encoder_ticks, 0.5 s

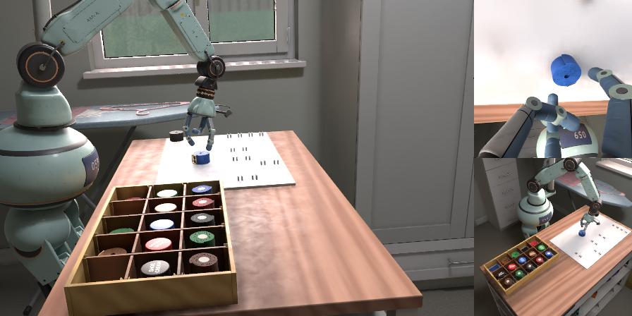R joints -22 43 101 -7 49 140, 398 150 71, -26 -17 -95, -35 -90 26, 56, tips 0 28 103, 60 35 147, -9 5 147. Torso joints 314. Base. Camera 441 -1333 475, 6 95 -30, 100 -8 -4
1798,2540,3202,1973,2607,3637,56,0,28,103,60,35,147,-9,5,147,314,0,0,2048

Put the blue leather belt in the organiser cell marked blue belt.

1799,2583,3193,1968,2572,3642,56,0,28,102,60,35,147,-9,5,147,314,0,0,2048
